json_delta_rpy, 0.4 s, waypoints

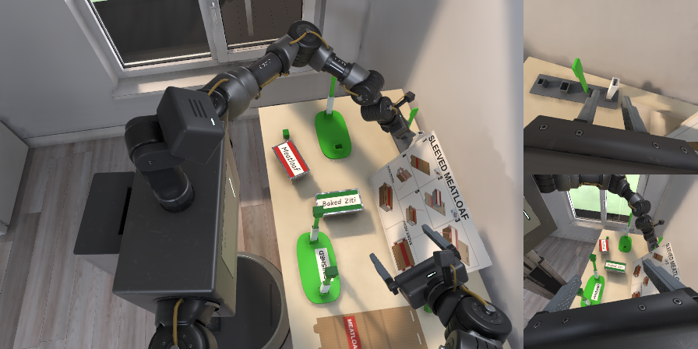R 486 -65 464, -24 82 -52, 88 41 23, 110. L 688 444 164, 69 14 -71, 19 -98 0, 39. Camera 248 -298 1183, -5 49 -87, 100 0 -6

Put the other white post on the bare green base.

{"right": {"position": {"x": -0.7, "y": 0.2, "z": 0.4}}, "left": {"position": {"x": 57.1, "y": 5.2, "z": -55.0}, "rotation": {"roll": 0.0, "pitch": -0.5, "yaw": 0.4}}}
